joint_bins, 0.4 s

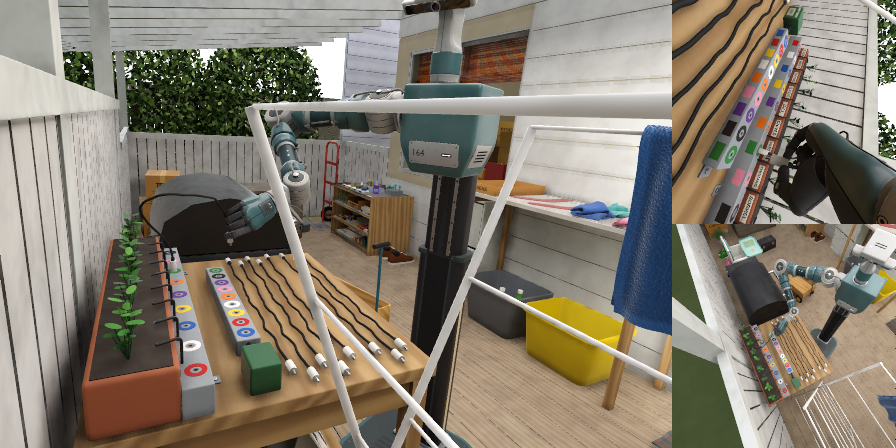R joints 58 80 -103 129 -22 -62 40, 463 -339 129, 53 -68 -50, 79 62 -1, 0, tips 18 38 105, 19 61 107, 7 45 62, -10 43 56, -22 42 51. Torso joints 811. Base. Camera 1053 484 421, -76 -61 -25, -64 77 6

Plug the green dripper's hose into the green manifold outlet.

134 122 112 118 118 127 140 0 128 128 128 128 128 128 128 128 128 128 128 128 128 128 128 129 128 128 128
